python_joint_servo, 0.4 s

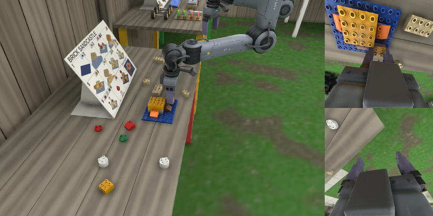R joints 9 -7 -40 97 3 -108 37, 390 38 169, 0 0 -100, 0 -100 0, 94. L joints -4 -5 53 96 1 -89 -23, 253 530 34, 0 0 -100, 50 -86 0, 31. Torso joints 516. Base. Camera -294 1199 660, 52 -59 -62, -75 -67 0
right.servo_j([0.165, -0.115, -0.693, 1.691, 0.057, -1.892, 0.647])
right.gripper.move(0.094)
left.servo_j([-0.068, -0.087, 0.918, 1.667, 0.013, -1.556, -0.405])
left.gripper.move(0.031)
torso.move(0.516)
base.move(0.000, 0.000, 0.000)

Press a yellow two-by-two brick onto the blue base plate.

right.servo_j([0.165, -0.115, -0.693, 1.692, 0.057, -1.893, 0.646])
left.servo_j([-0.066, -0.085, 0.916, 1.642, 0.013, -1.533, -0.405])
left.gripper.move(0.000)
